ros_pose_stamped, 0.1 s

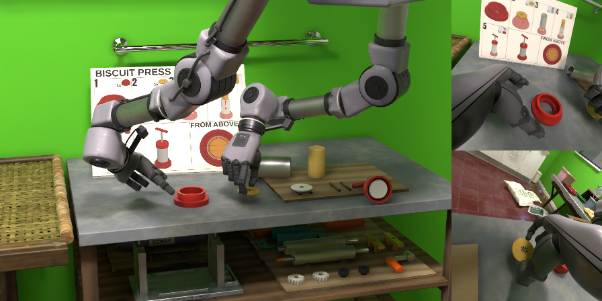R 340 -117 786, 0 0 -100, -15 99 0, 28, tips 15 17 109, 24 76 110, 5 45 63, -12 43 56, -28 41 51. L 491 3 811, -47 -56 -68, -79 62 4, 94, tips 15 9 124, 25 -98 127, 5 -102 125, -11 -40 66, -27 -38 60. Base. Camera -571 1296 1349, 55 -79 -27, -83 -56 -1
right_pose: {position: {x: 0.3404, y: -0.1168, z: 0.7864}, orientation: {x: -0.074, y: 0.997, z: 0.000, w: 0.001}}
right_gripper: {position: 0.0281}
right_thumb: {thumb_x: 0.0149, thumb_y: 0.0172, thumb_z: 0.1088}
right_index: {index_x: 0.0235, index_y: 0.0757, index_z: 0.1104}
right_middle: {middle_x: 0.0050, middle_y: 0.0449, middle_z: 0.0626}
right_ring: {ring_x: -0.0118, ring_y: 0.0433, ring_z: 0.0555}
right_little: {little_x: -0.0278, little_y: 0.0406, little_z: 0.0510}
left_pose: {position: {x: 0.4912, y: 0.0026, z: 0.8106}, orientation: {x: 0.408, y: -0.821, z: 0.161, w: 0.367}}
left_gripper: {position: 0.0940}
left_thumb: {thumb_x: 0.0149, thumb_y: 0.0088, thumb_z: 0.1240}
left_index: {index_x: 0.0252, index_y: -0.0980, index_z: 0.1267}
left_middle: {middle_x: 0.0050, middle_y: -0.1024, middle_z: 0.1253}
left_ring: {ring_x: -0.0113, ring_y: -0.0401, ring_z: 0.0661}
left_little: {little_x: -0.0270, little_y: -0.0376, little_z: 0.0596}
base: {forward: 0.0000, left: 0.0000, turn_left: 0.000}

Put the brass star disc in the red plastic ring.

right_pose: {position: {x: 0.3645, y: -0.1029, z: 0.7949}, orientation: {x: -0.087, y: 0.995, z: 0.010, w: -0.036}}
right_gripper: {position: 0.0134}
right_thumb: {thumb_x: 0.0159, thumb_y: 0.0251, thumb_z: 0.1068}
right_index: {index_x: 0.0225, index_y: 0.0686, index_z: 0.1084}
right_middle: {middle_x: 0.0050, middle_y: 0.0449, middle_z: 0.0628}
right_ring: {ring_x: -0.0116, ring_y: 0.0429, ring_z: 0.0562}
right_little: {little_x: -0.0275, little_y: 0.0403, little_z: 0.0512}
left_pose: {position: {x: 0.4917, y: 0.0026, z: 0.8108}, orientation: {x: 0.408, y: -0.821, z: 0.161, w: 0.367}}
left_gripper: {position: 0.0942}
left_thumb: {thumb_x: 0.0151, thumb_y: 0.0089, thumb_z: 0.1238}
left_index: {index_x: 0.0257, index_y: -0.1023, index_z: 0.1252}
left_middle: {middle_x: 0.0050, middle_y: -0.1020, middle_z: 0.1253}
left_ring: {ring_x: -0.0113, ring_y: -0.0401, ring_z: 0.0669}
left_little: {little_x: -0.0270, little_y: -0.0383, little_z: 0.0597}
